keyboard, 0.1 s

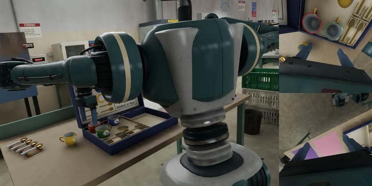R 347 141 1007, 0 100 0, -90 0 -43, 110. L -263 323 878, 0 100 1, 71 1 -70, 84. Base. Camera 449, -2 24 97, 100 10 0

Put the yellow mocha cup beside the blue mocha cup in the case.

L> a4 r1 s2 q4
